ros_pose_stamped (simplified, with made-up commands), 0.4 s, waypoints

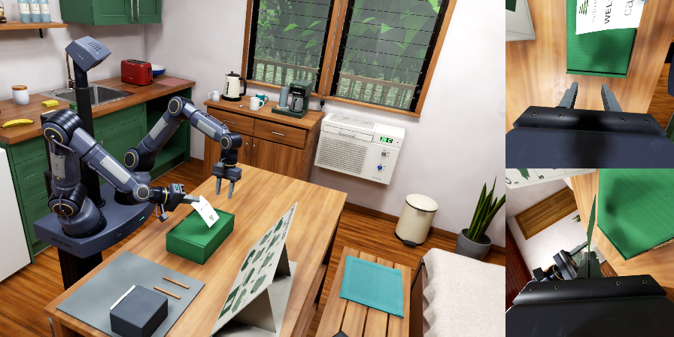R 490 3 178, 56 76 -32, -50 0 -87, 0. L 540 140 155, 0 -14 -99, -100 1 0, 44. Base. Camera 1081 -999 899, -32 84 -44, 91 39 10
right_pose: {position: {x: 0.4896, y: 0.0029, z: 0.1776}, orientation: {x: -0.703, y: 0.409, z: -0.063, w: 0.579}}
right_gripper: {position: 0.0004}
left_pose: {position: {x: 0.5404, y: 0.1403, z: 0.1554}, orientation: {x: 0.703, y: -0.708, z: 0.049, w: 0.048}}
left_gripper: {position: 0.0445}
base: {forward: 0.0000, left: 0.0000, turn_left: 0.000}

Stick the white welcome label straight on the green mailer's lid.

right_pose: {position: {x: 0.4857, y: 0.0013, z: 0.1591}, orientation: {x: -0.703, y: 0.411, z: -0.061, w: 0.577}}
right_gripper: {position: 0.0000}
left_pose: {position: {x: 0.5404, y: 0.1401, z: 0.1554}, orientation: {x: 0.703, y: -0.708, z: 0.049, w: 0.048}}
base: {forward: 0.0000, left: -0.0001, turn_left: 0.000}
